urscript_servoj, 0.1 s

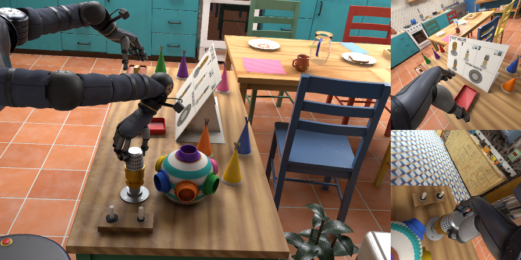R joints 90 -2 -106 53 -76 114 6, 533 -44 946, 0 0 -100, -66 -75 0, 41, tips 16 19 124, 21 76 125, 4 75 125, -12 70 122, -28 72 110. L joints 80 66 -64 135 56 -115 129, 460 312 1099, 34 -14 -93, -38 -93 0, 96, tips 15 12 123, 21 -106 124, 4 -106 125, -13 -107 122, -28 -104 102. Torso joints 711. Base. Camera 742 -1024 1615, -3 87 -50, 99 8 7
servoj([1.5756, -0.0426, -1.8558, 0.9301, -1.3241, 1.9881, 0.1126]) # right
rq_move(145) # right
set_thumb([0.016, 0.019, 0.124]) # right
set_index([0.021, 0.076, 0.125]) # right
set_middle([0.004, 0.075, 0.125]) # right
set_ring([-0.012, 0.070, 0.122]) # right
set_little([-0.028, 0.072, 0.110]) # right
servoj([1.3939, 1.1548, -1.1125, 2.3649, 0.9767, -2.0132, 2.2490]) # left
rq_move(0) # left
set_thumb([0.015, 0.012, 0.123]) # left
set_index([0.021, -0.106, 0.124]) # left
set_middle([0.004, -0.106, 0.125]) # left
set_ring([-0.013, -0.107, 0.122]) # left
set_little([-0.028, -0.104, 0.102]) # left
set_torso([0.711])
set_base([0.000, 0.000, 0.0000])

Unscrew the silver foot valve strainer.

servoj([1.5903, -0.0348, -1.8698, 0.9860, -1.3620, 1.9785, 0.0380]) # right
rq_move(187) # right
set_thumb([0.018, 0.050, 0.114]) # right
set_index([0.020, 0.056, 0.120]) # right
set_middle([0.005, 0.064, 0.122]) # right
set_ring([-0.012, 0.068, 0.122]) # right
set_little([-0.028, 0.070, 0.110]) # right
servoj([1.3947, 1.1539, -1.1122, 2.3666, 0.9774, -2.0152, 2.2507]) # left
set_base([0.000, 0.000, -0.0001])
